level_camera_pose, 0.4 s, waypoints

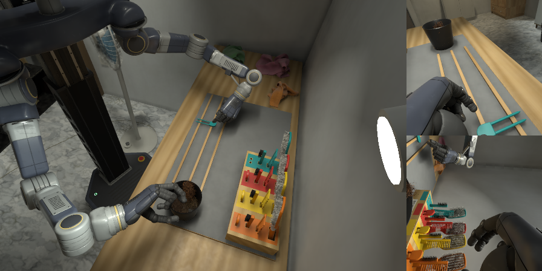R -44 598 236, 88 47 -10, 29 -35 89, 34, tips 15 22 124, 23 71 125, 6 71 125, -10 41 66, -21 39 60. L 90 771 738, -46 87 16, 36 2 93, 23, tips 15 -21 124, 15 -74 125, 7 -43 74, -10 -40 66, -22 -39 60. Base. Camera 850, 3 78 63, 100 -4 0
R489650309588547490529465589034t500500500i500500500m500500500r500500500l500500500 L523693434454587516536502593023t500500500i500500500m500500500r500500500l500500500 B500500500

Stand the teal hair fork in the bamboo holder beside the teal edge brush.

R489650309588547490529465589035r500500499 L521703442453587517536502593023
